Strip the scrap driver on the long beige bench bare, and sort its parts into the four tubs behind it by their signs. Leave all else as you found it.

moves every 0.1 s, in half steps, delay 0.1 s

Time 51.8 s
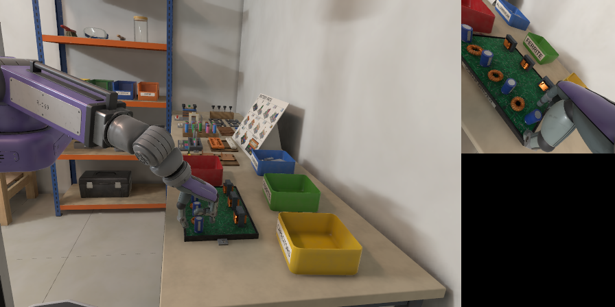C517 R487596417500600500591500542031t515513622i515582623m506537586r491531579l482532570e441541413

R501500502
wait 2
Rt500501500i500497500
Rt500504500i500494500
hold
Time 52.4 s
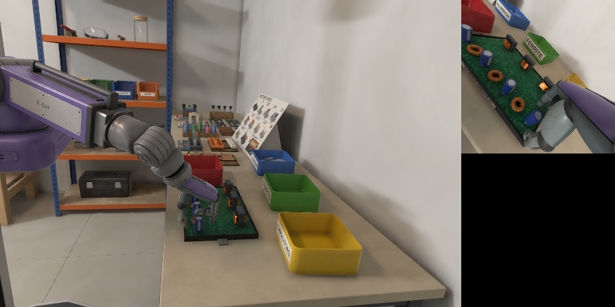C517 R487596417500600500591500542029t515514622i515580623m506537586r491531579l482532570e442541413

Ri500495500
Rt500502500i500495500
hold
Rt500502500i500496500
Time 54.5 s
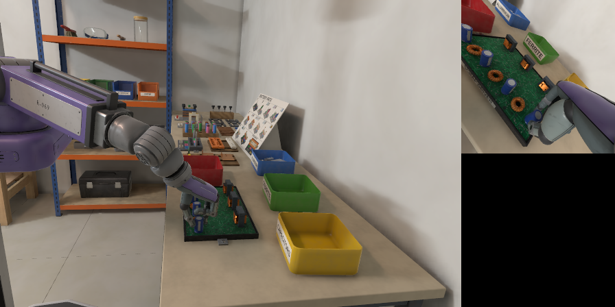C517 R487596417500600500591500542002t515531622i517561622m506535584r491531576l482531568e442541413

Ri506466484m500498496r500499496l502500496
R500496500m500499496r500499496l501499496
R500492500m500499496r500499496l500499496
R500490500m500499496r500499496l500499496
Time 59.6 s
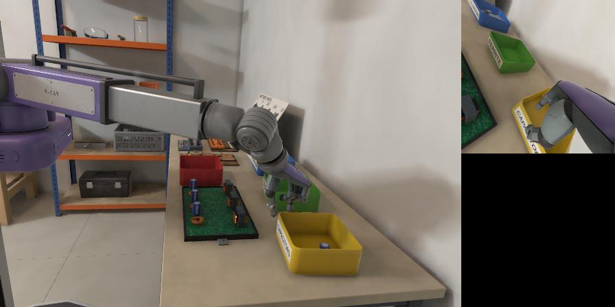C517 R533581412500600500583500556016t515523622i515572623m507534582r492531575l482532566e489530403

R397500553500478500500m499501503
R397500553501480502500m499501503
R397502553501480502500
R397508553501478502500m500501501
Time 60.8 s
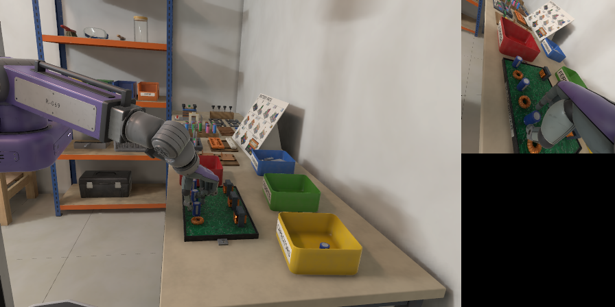C517 R483595438500600500558499581016t515523622i515572623m506536587r492531579l482532570e447541422

hold
hold
Rt500504500i500498500
Rt500505500i500496500
Rt500505500
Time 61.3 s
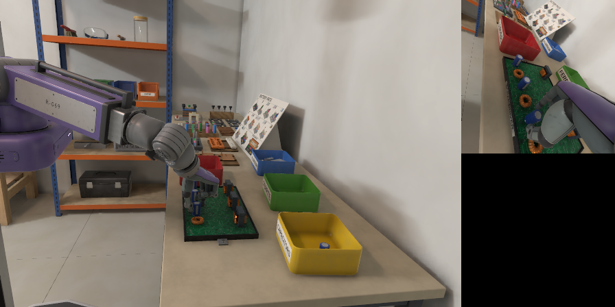C517 R483596438500600500558500581014t515525622i515571623m506536587r492531579l482532570e447541422

Rt500504500i500496500
Rt500504500i500496500
Rt499504500i500496500
Rt499500500i500495500
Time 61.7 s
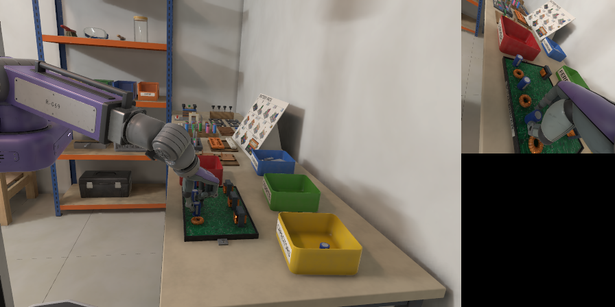C517 R483596438500600500558500581007t515529622i515566623m506536587r492531579l482532570e447541422

Ri501495499
Ri501495499
Rt501509498i501493499r500500499
Rt503524491i503480494m500498496r500499496l501499497
Rt505535483i506468487l501499496
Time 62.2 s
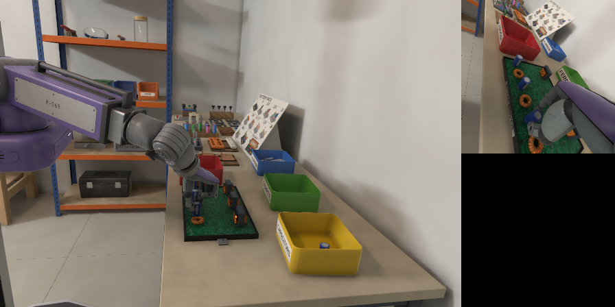C517 R484596438500600500558500581005t515529622i516562622m506536587r492531579l482532570e447541422

R498496501t505536481i507465484m500498496r500499496l502499496
R498492501t505536481i507464483m501498496r500499496l502499496
R498490501m501498496r500499496l501499496
R498486501m500499496r500499496l501499496
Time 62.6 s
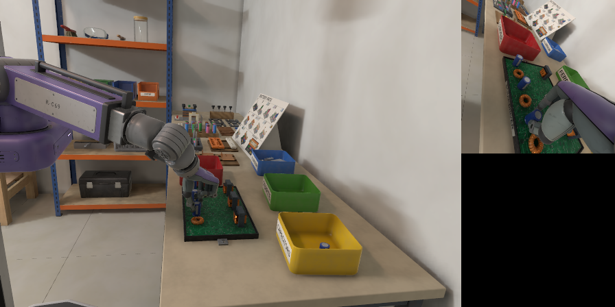C517 R483596438500600500558500581001t515532622i516561622m506534582r492530574l483531565e447541422

R500476500m500499496r500499496l501499496
R502468499498500501500m500499496r500499496
R517456495m500499496r500499496l500500498
R540442486500504500500m500499496r500499496
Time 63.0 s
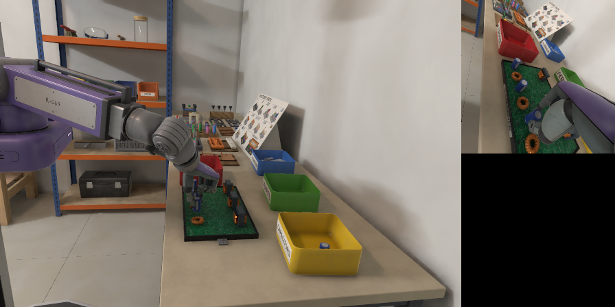C517 R484591438500600500558500581000t515532622i516562622m507532577r492529570l484530560e447537422

R566442477500506500500
R587456469500506500500m500500497r500500496l500501499
R598474466500506500500
R602486464499508498500
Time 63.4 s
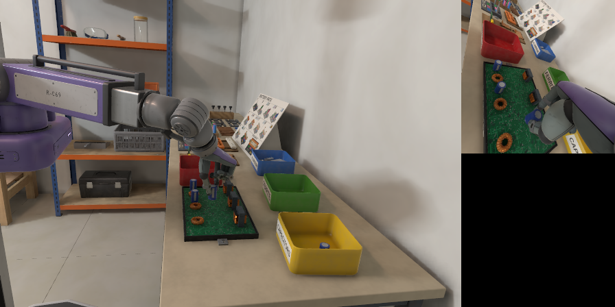C517 R496580433499600500561501579000t515532622i516562622m507532573r492528567l483530558e459529418

R605492466499508498500m500501498r500501497l500501499
R602496464501508497500
R604498464501508497500
R602498464499508498500
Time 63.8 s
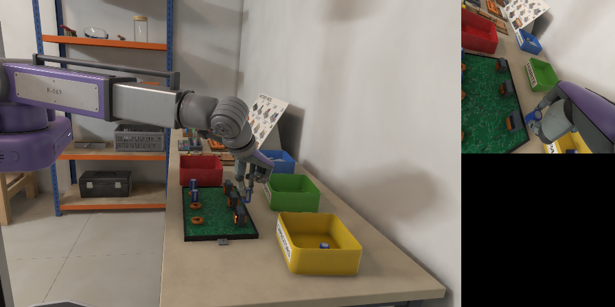C517 R519578426499600500565500576000t515532622i516562622m507533570r492529564l483531556e480527411

R603500466499508498500
R603502466499508498500
R598516466499508498500
R591536469499506498500
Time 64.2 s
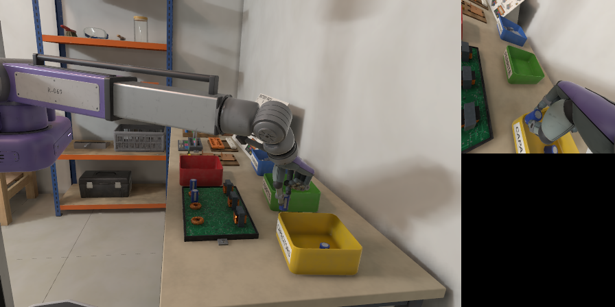C517 R541579418499600500569500572000t515532622i516562622m507533570r492529564l483531556e501527404

R570556476499506498500
R543572484
R518570492499504498500
R504550498
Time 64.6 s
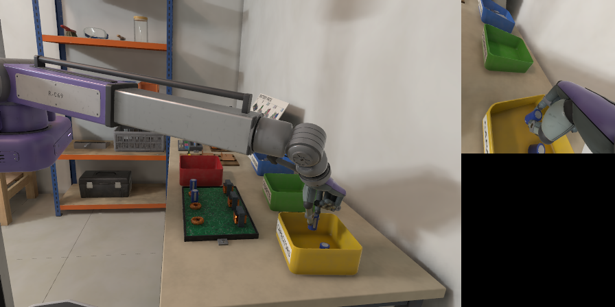C517 R557590413499600500572500569000t515532622i516562622m507533570r492529564l483531556e516537400

R498526501
hold
hold
R496498502
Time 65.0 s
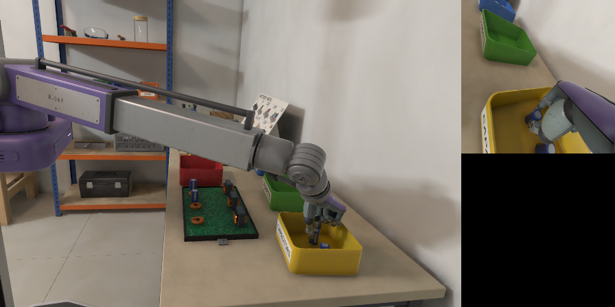C517 R558597413500600500573500569000t515532622i516562622m507533570r492529564l483531556e516544400

hold
hold
Rt504527487i505472489
R498500501t501510497i501490498
Rt500499500i500501500r500500501
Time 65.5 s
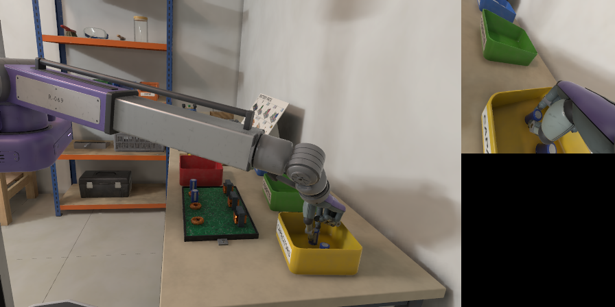C517 R557597413500600500573500569000t515532622i516562622m507533570r492529564l483531556e516544400

Rr500500501
R497496499i500501500r500500499
R497490499t500500499r500500499
R500472500t500498499i500503500m500500501r499500500
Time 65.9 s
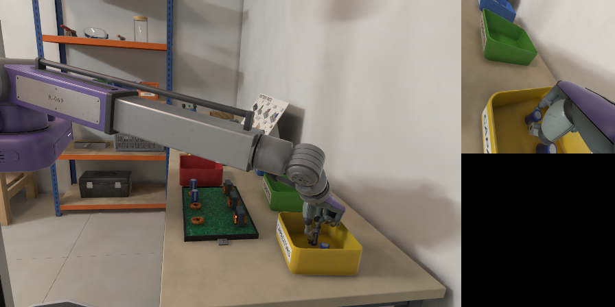C517 R557597413500600500573500569004t515530622i516564622m507533570r493529564l483531556e516544400

R494454502500498500500t500494499i499507500m500500503r500500503l500500502
R474440515500484500500t500492500i499509500m500501510r499501507l500500508
R448436530500470500500t500495501i499506500m500501506r500501505l500500510
R427450543500462500500i500502500m499502510r500500506l500500505
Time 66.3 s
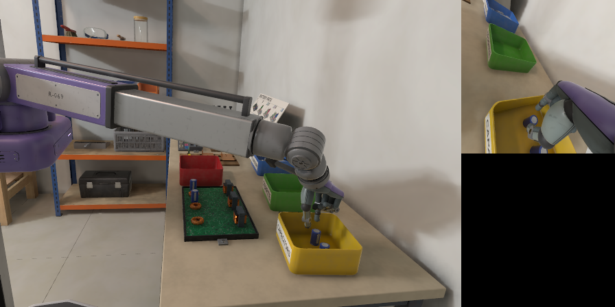C517 R554587415500600500567500574014t515523621i515571623m507533576r492529569l483531561e515537400

R415468550500460500500m499502507r500500505l500500505
R407484553501460502500m500502507r499500504l500500505
R405490554501460502500t500501500m500501503r499501503
R405494554501460502500m500501503r500501502l500501502
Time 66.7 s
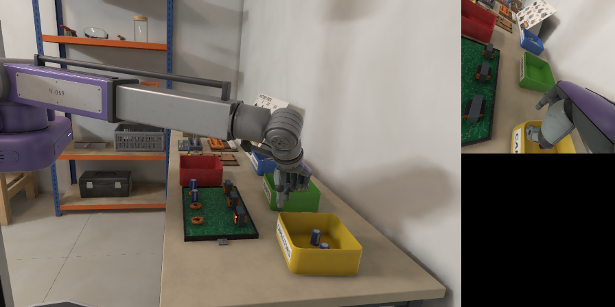C517 R536582425500600499544500590016t515522622i515572623m506535585r492530576l482531568e505530406

R404498557501460502500r500501502l500501502
R406500556501460502500r500501501
R405500554501460502500l500501502
R405498554501460502500
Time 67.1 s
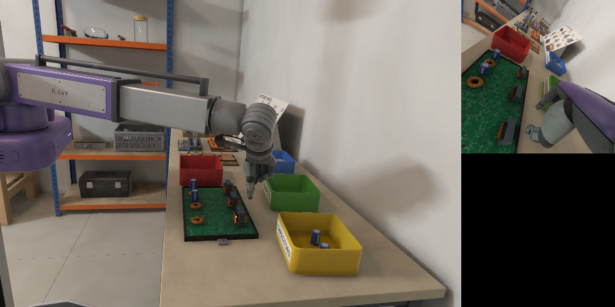C517 R517581437501600499516500599016t515523622i515572623m506536587r491531578l482532570e493530415

R406498556501460502500
R406500556501460502500
R405502554501460502500
R405510554501460502500
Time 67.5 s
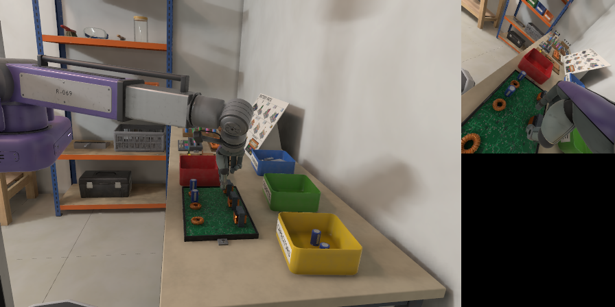C517 R497581448501600499488501599016t515523622i515572623m506536587r491531578l482532570e481529426

R413522551501462502500
R435546537501466502500
R458564524501472502500
R480558510501484502500
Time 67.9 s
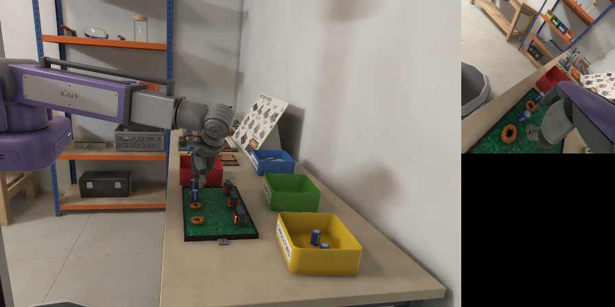C517 R481588458500600500462501593016t515523622i515572623m506536587r491531578l482532570e471533437

R494538502
R500518500
R498506501
R498500501
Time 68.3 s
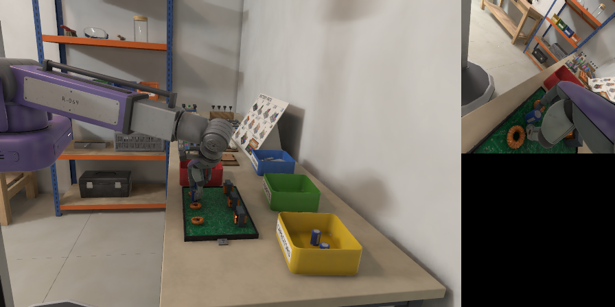C517 R480596458500600500458500591016t515523622i515572623m506536587r491531578l482532570e471541439

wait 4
R499500498
hold
hold
R500498500
hold
Rt500504500i500499500
Rt500505500i500498500
Rt500505500i500498500
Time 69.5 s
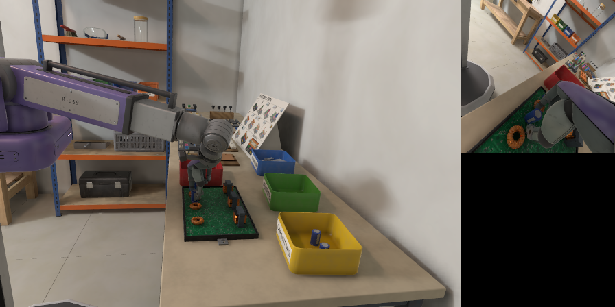C517 R480596458500600500458500591015t515524622i515572623m506536587r491531578l482532570e471541439

Rt500505500i500497500
Rt500505500
Rt500504500i500497500
Rt500505500i500497500
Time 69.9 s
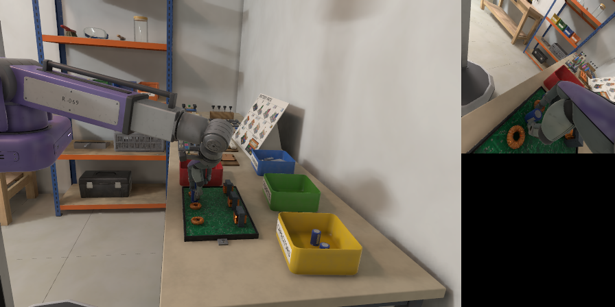C517 R480596458500600500458500591007t515530622i515569623m506536587r491531578l482532570e471541439

Rt500499500i500497500
Ri500496500
Ri500495499
Ri500498500
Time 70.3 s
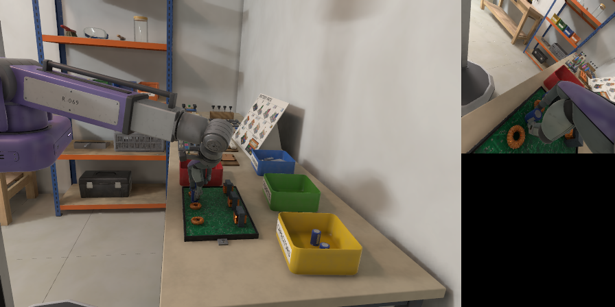C517 R480596458500600500458500591005t515530622i515565623m506536587r491531578l482532570e471541439

Rt502515495i502487497m500500498r500499498l501500499
Rt503528488i504474491m500498496r500499496l501499496
Rt505536481i507464484m500498496l502499496
R499496498i504464484m500498496r500499496l502499496
R499492498m500498496r500499496l502500496
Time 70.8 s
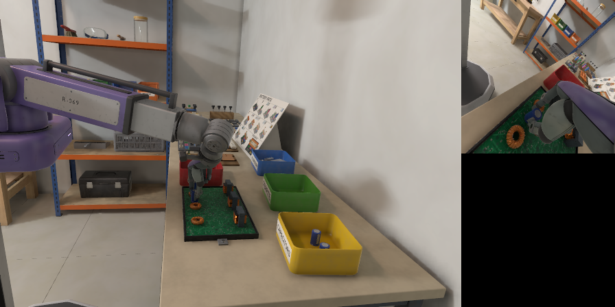C517 R480596458500600500459500591000t515533622i522562623m506535584r492531575l482531567e471542439

R500488500m500498496r500499496l501499496
R500486500t508534482m501499496r500499496l501499496
R502482499m501499496r500499496l500499496
R503470497500504500500m500499496r500499496
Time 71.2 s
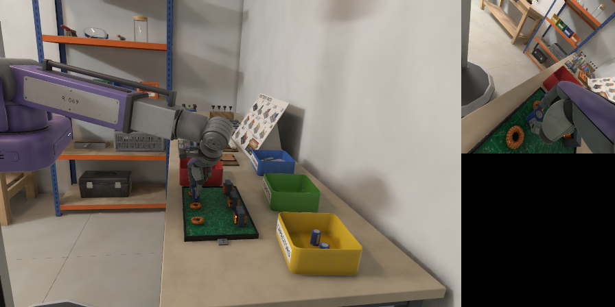C517 R480594458500600500458500591000t512534621i516563622m507532579r492529572l484530562e470540439

R516454487500510500500m500499496r500499496
R536440468500520500500m500499496r500499496l501501498
R559442450500528500500
R574456437500534500500t509534482m500500497r500500497l500501499
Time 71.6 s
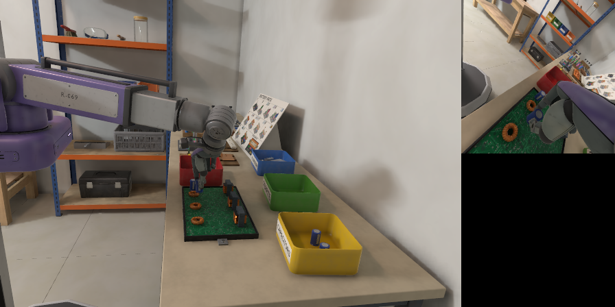C517 R484585455500600500466500594000t513533621i516563622m507531574r492528567l483530558e473533435

R582474432500536500500
R585488428499536498500
R589494427499536498500m500501498r500501498
R587498427499536498500
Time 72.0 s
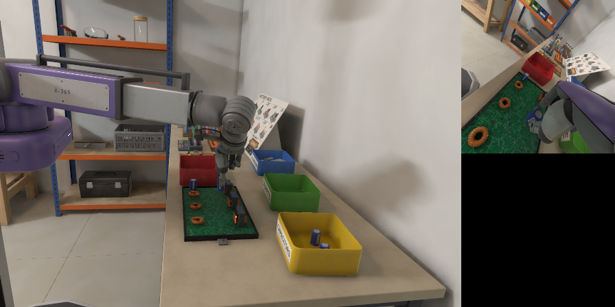C517 R501579441499600500490500600000t515533622i516563622m507531571r492528566l483531557e484528421

R587498427499536498500
R587500427499536498500
R587500427499536498500
R589500427499538498500
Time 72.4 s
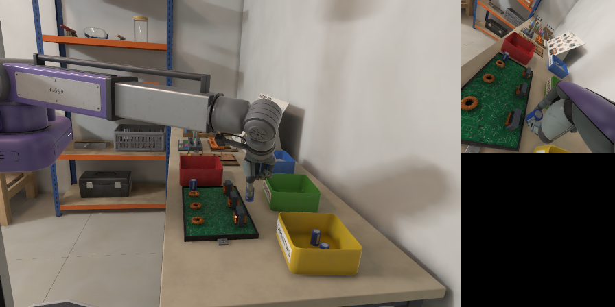C517 R520578426499600500516500599000t516533622i516563622m507532570r492529565l483531557e496527407

R587500427499538498500
R585502428499536498500
R584512431499536498500
R578530433499536498500
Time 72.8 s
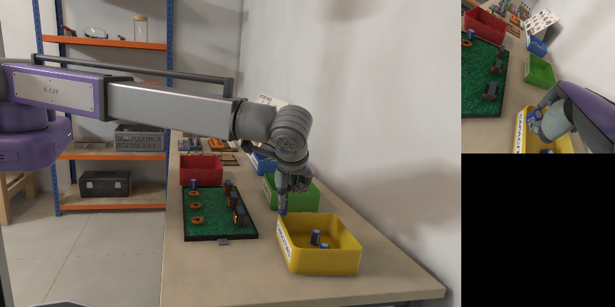C517 R539579411499600501542500591000t516533622i516563622m507532570r492529565l483531557e507528394

R557554450497528499500
R529576477497514499500
R508576494499506498500
R498554501
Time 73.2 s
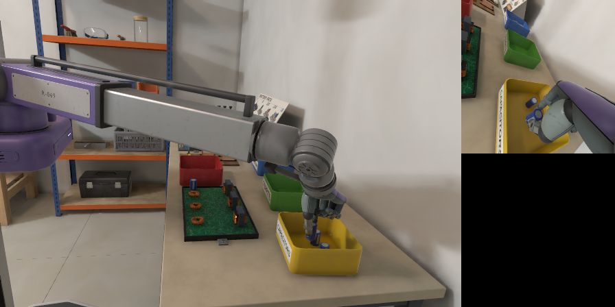C517 R551589400499600500559500581000t516533622i516563622m507532570r492529565l483531557e516537386

R496528502
R496510502
hold
R498498501
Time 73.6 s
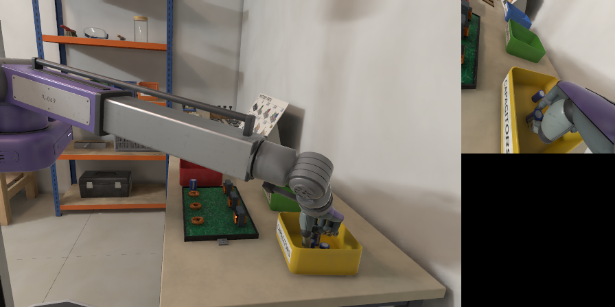C517 R551597400500600501560500580000t516533622i516563622m507532570r492529565l483531557e515544386

hold
hold
hold
R496496502t505534482r500500498
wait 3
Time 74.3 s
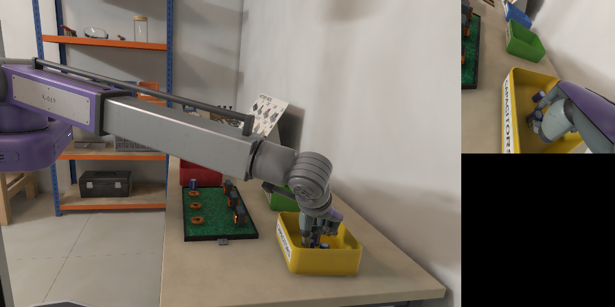C517 R551597401500600500559500580000t515533622i516563622m507532570r492529564l483531557e515544386

R498500501t503518493i503481495r500500499
Rt501500500i500499500r500500501
R498500501t500499500i500501500r500500501
Rr500500499
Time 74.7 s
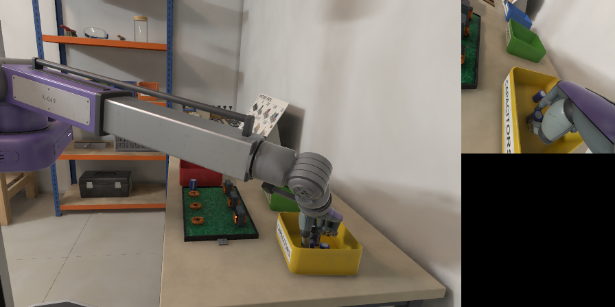C517 R551597401500600500559500580002t515530622i516563622m507532570r493529565l483531557e515544386

R498496501t500501499i500501500r500500499
R498490501t500500499i500501500
R498472501t500496499i499505500m500500501r500500501
R495452504499498498500t500491500i499509500m500500503r499500503l500500502
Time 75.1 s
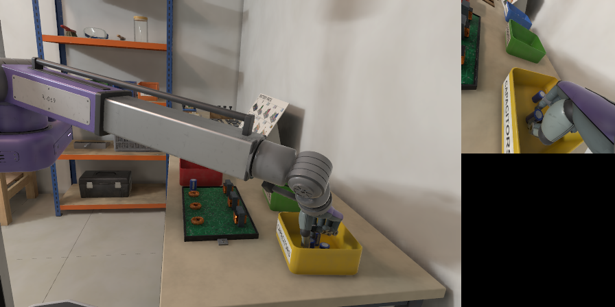C517 R551596401500600500559500580004t515530622i516566623m507532570r493529565l483531557e515543386

R477438523499490498500t500492500m499502511r499502509l500500509
R454436547500480500500t500496501i500503500m500501507l500500506
R435450568500472500500m499503510r500501506l499501509
R424468579500470500500m500502507r500501503
